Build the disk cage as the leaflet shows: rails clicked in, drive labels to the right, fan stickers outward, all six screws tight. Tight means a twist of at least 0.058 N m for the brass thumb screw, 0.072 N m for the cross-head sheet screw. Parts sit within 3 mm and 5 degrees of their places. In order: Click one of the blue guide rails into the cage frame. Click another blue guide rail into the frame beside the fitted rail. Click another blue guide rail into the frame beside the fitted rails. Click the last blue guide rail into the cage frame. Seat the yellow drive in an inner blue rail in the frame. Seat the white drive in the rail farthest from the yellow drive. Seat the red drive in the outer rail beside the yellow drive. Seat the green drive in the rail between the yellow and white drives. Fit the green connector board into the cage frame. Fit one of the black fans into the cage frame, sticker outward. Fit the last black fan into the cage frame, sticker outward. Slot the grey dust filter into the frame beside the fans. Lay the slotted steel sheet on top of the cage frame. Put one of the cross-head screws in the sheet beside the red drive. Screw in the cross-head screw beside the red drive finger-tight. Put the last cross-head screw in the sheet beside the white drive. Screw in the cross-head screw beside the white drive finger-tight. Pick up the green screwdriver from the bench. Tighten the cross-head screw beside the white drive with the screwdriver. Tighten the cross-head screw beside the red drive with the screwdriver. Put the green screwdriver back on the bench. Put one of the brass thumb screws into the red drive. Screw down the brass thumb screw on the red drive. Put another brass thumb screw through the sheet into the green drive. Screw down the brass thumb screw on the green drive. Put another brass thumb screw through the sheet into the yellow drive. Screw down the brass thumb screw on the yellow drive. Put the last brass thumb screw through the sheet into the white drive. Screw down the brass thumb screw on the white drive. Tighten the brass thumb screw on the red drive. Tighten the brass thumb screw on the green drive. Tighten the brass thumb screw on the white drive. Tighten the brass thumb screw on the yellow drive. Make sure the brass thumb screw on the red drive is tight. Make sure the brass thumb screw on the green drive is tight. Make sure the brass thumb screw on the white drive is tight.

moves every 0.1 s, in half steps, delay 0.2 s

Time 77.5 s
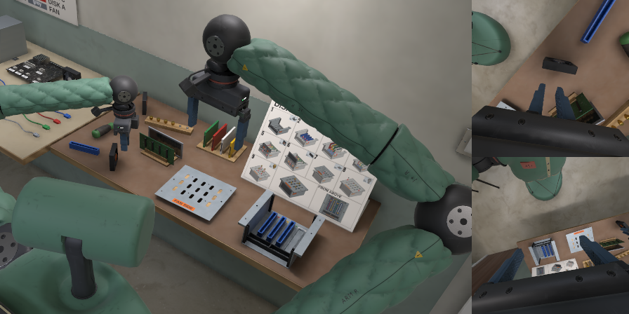C537 R511639447500600500417500555110e611622381 L435734555501600500504500600021e318694504

L396498548502522502500
L405502543502520502500
L437510528500512502500
L472516512
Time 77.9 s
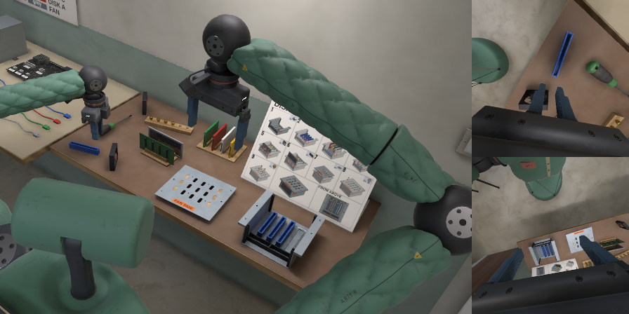C537 R511638447500600500417500555110e611622381 L411735566501600500521500598021e308701494

L492510503502502502500
hold
L502496498
hold
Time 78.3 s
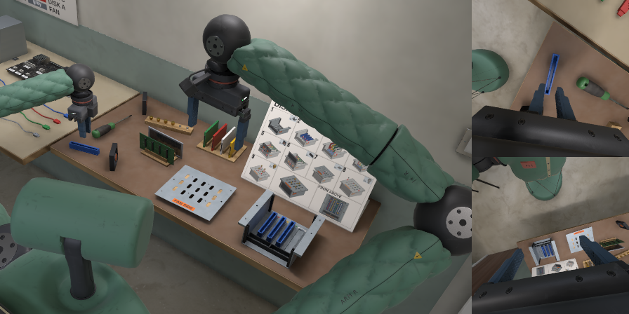C537 R511639447500600500417500555110e611622381 L405738569500600500525500597021e306703492

hold
hold
hold
hold
L501496496
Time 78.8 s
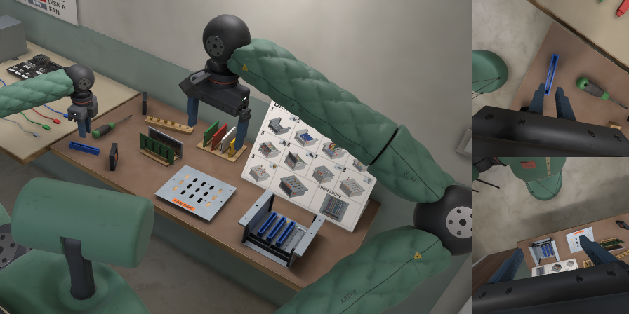C537 R511638447500600500417500555110e611622381 L405738569500600500525500597021e307702492

L503496495
L503496495
hold
hold
L496520499500500500514
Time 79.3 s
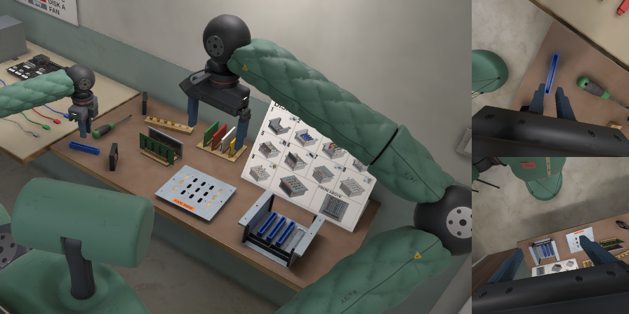C537 R511638447500600500417500555110e611622381 L405738569500600500525500597021e307702492

L492542499
L490550498
L490546500
L494542499
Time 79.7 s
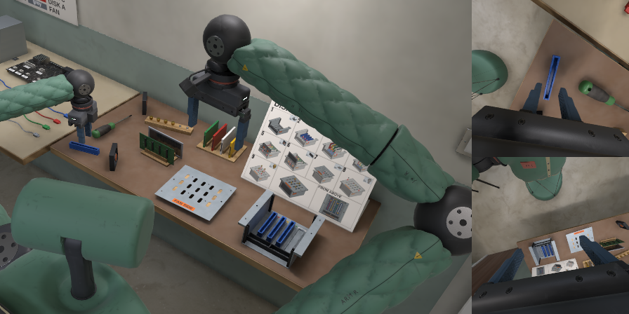C537 R511638447500600500417500555110e611622381 L404746569500600500525500597035e306704491

L499534496
L501518496
hold
L500496498
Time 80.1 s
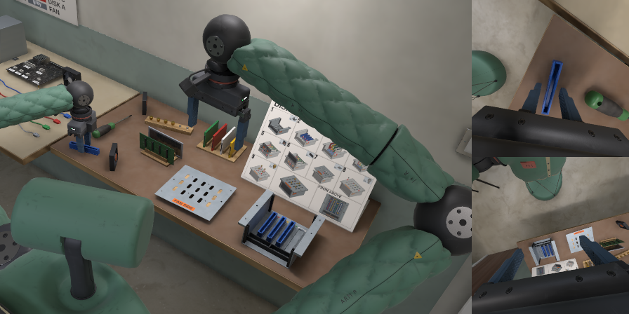C537 R511638447500600500417500555110e611622381 L403754569500600500525500597035e305705490

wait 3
L502496498500498500464
hold
L500496498500500500500
hold
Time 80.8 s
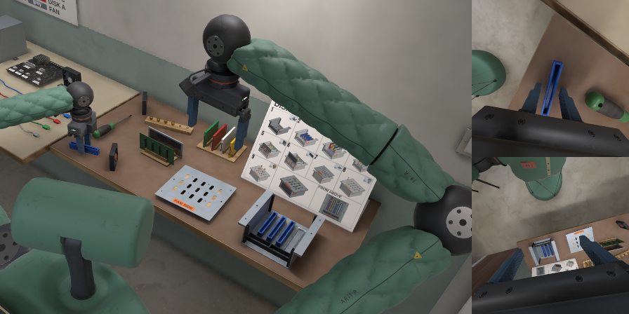C537 R511638447500600500417500555110e611622381 L403754569500600500524500597025e305705490

hold
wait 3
L501462496
L503424495
L517398489
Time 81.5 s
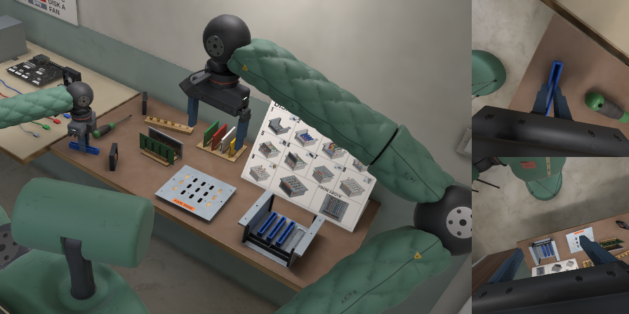C537 R511639447500600500417500555110e611622381 L403754569500600500524500597013e305705490

L535394480500498500500
L566414468500488500500e536462537
L594444453500478500500
L609470447500476500500
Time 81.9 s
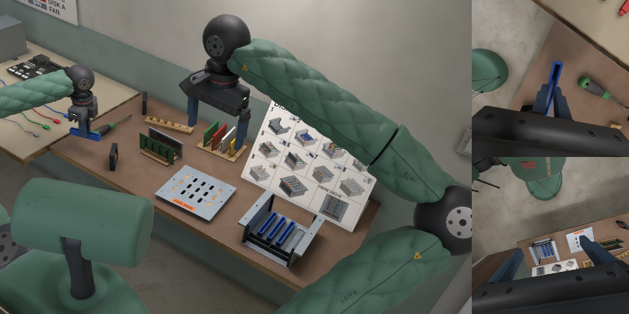C537 R511638447500600500417500556110e611622381 L409733567501600500522500598013e309700495

L613490444498476500500
L611496445498476500500
L615498442500476498500e567458555
L615496442500476498500
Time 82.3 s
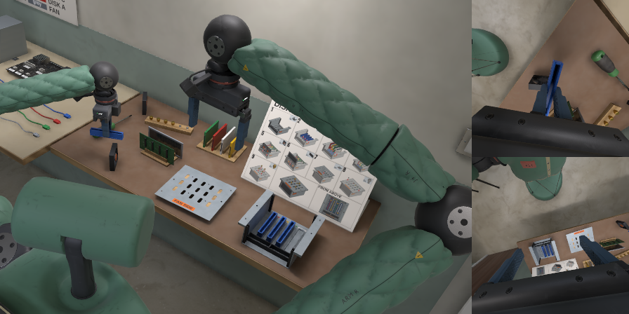C537 R511639447500600500417500555110e611622381 L432728556499600500504500600013e321692506

L613494443500478498500
L615498442500478498500e589460555
L613498445500476500500e597458554
L617496442500476500500e603458553
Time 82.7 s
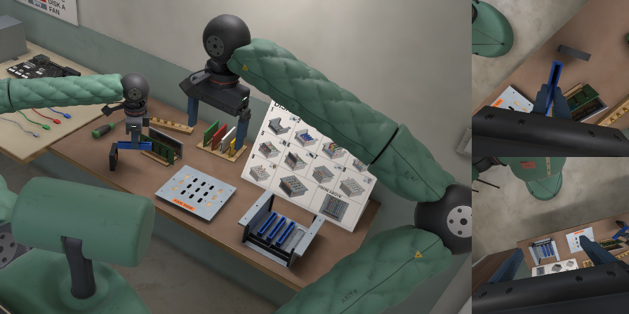C537 R511638447500600500417500555110e611622381 L457728544500600500486500599013e337682518

L613496445500478498500e606462547
L613496445500478498500e609462542
L611496445500478498500e613468538
L613496445500476498500e618472535
